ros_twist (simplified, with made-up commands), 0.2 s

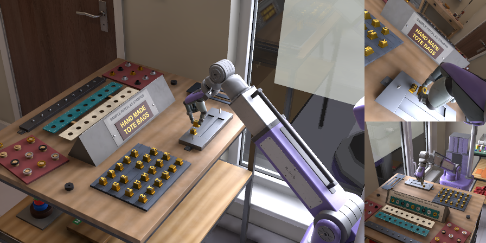R 610 -77 60, -14 0 -99, 99 0 -14, 0, tips 15 33 122, 16 61 122, 7 33 70, -8 29 64, -17 31 56. Base. Camera -86 1203 1021, 42 -72 -55, -86 -51 1

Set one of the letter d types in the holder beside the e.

twist: {linear: {x: 0.008, y: 0.004, z: -0.039}, angular: {x: -0.01, y: -0.06, z: -0.04}}
gripper: {position: 0.000}
thumb: {thumb_x: 0.000, thumb_y: 0.000, thumb_z: 0.000}
index: {index_x: 0.000, index_y: 0.000, index_z: 0.000}
middle: {middle_x: 0.000, middle_y: 0.000, middle_z: 0.000}
ring: {ring_x: 0.000, ring_y: 0.000, ring_z: 0.000}
little: {little_x: 0.000, little_y: 0.000, little_z: 0.000}
cmd_vel: {linear: {x: 0.000, y: 0.000}, angular: {z: 0.00}}
